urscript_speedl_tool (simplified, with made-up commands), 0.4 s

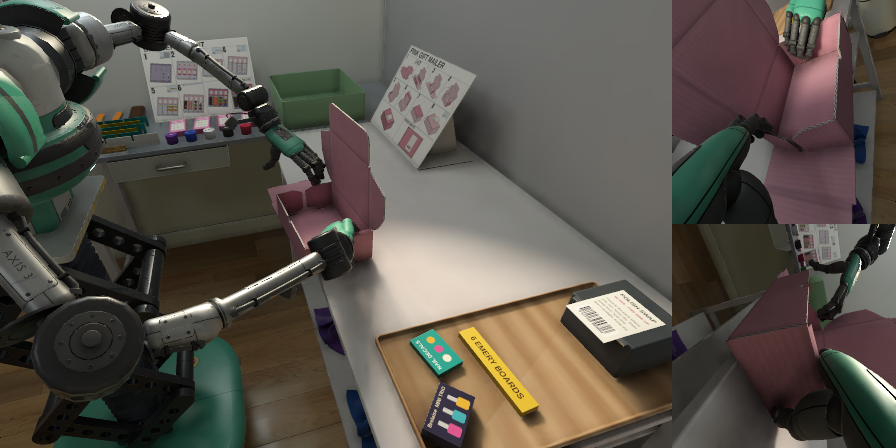R 16 543 625, 47 80 37, -40 -17 90, 9, tips 16 44 124, 21 68 125, 4 68 125, -12 68 122, -27 70 110. L -137 501 901, 1 100 0, -84 0 54, 96, tips 15 37 107, 21 -129 107, 4 -130 108, -13 -131 104, -31 -125 83. Base. Camera 1346, -2 59 81, 100 3 0

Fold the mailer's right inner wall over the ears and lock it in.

right: speedl(in_tool([-0.026, 0.007, -0.035, 0.01, 0.11, 0.01]), a=5)
right: rq_move(255)
right: set_thumb([0.004, 0.031, -0.014])
right: set_index([0.000, -0.016, -0.004])
right: set_middle([0.003, -0.009, -0.002])
right: set_ring([0.000, -0.002, -0.001])
right: set_little([0.000, 0.000, 0.000])
left: speedl(in_tool([0.000, 0.000, 0.000, 0.00, 0.00, 0.00]), a=5)
left: rq_move(0)
left: set_thumb([0.000, 0.000, 0.000])
left: set_index([0.000, 0.000, 0.000])
left: set_middle([0.000, 0.000, 0.000])
left: set_ring([0.000, 0.000, 0.000])
left: set_little([0.000, 0.000, 0.000])
set_base([0.000, 0.000, 0.000])
